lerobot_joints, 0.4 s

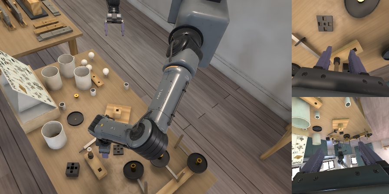R joints 77 61 -95 89 -63 45 13, 435 -253 348, -25 74 -62, -95 -31 0, 94. L joints 39 78 -85 106 -49 -21 117, 283 435 138, 0 0 -100, -12 99 0, 47. Torso joints 561. Base. Camera 128 859 1145, 2 -63 -77, -98 -18 12
{"right_j1.pos": 77.3, "right_j2.pos": 60.7, "right_j3.pos": -95.4, "right_j4.pos": 88.9, "right_j5.pos": -63.3, "right_j6.pos": 44.9, "right_j7.pos": 13.1, "right_grip.pos": 100, "left_j1.pos": 39.3, "left_j2.pos": 77.6, "left_j3.pos": -84.8, "left_j4.pos": 106.5, "left_j5.pos": -48.6, "left_j6.pos": -20.9, "left_j7.pos": 117.2, "left_grip.pos": 50, "t1.pos": 561.4, "forward.pos": 0.0, "left.pos": 0.0, "turn_left.pos": 0.0}

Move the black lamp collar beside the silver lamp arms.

{"right_j1.pos": 77.2, "right_j2.pos": 60.7, "right_j3.pos": -95.4, "right_j4.pos": 88.9, "right_j5.pos": -63.2, "right_j6.pos": 44.9, "right_j7.pos": 13.1, "right_grip.pos": 100, "left_j1.pos": 30.9, "left_j2.pos": 67.1, "left_j3.pos": -87.6, "left_j4.pos": 102.6, "left_j5.pos": -39.1, "left_j6.pos": -29.4, "left_j7.pos": 125.8, "left_grip.pos": 86, "t1.pos": 561.5, "forward.pos": 0.1, "left.pos": -0.2, "turn_left.pos": 0.0}
